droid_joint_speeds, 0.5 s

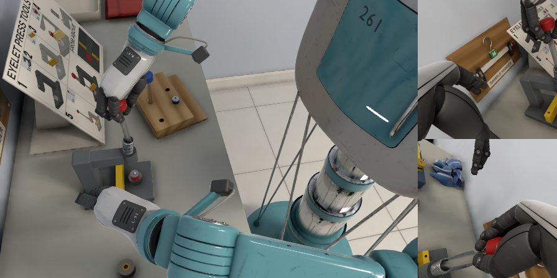R joints 32 45 -45 117 26 -69 26, 475 -210 269, 17 -14 -98, 91 41 9, 4, tips 15 36 123, 23 54 124, 6 56 124. L joints 41 11 -40 75 60 -51 -14, 530 -21 250, -2 -39 -92, -69 67 -27, 96, tips 15 12 123, 21 -106 124, 4 -106 125. Torso joints 491. Base. Camera 535 249 761, -29 -54 -79, -90 44 3

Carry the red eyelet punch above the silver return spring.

[-0.02, -0.02, -0.04, 0.01, -0.16, 0.00, 0.01, 1.00, 0.000, 0.000, 0.000, 0.000, 0.000, 0.000, 0.000, 0.000, 0.000, 0.00, 0.00, 0.00, 0.00, 0.00, 0.00, 0.00, 0.00, 0.000, 0.000, 0.000, 0.000, 0.000, 0.000, 0.000, 0.000, 0.000, 0.000, 0.000, 0.000, 0.000]
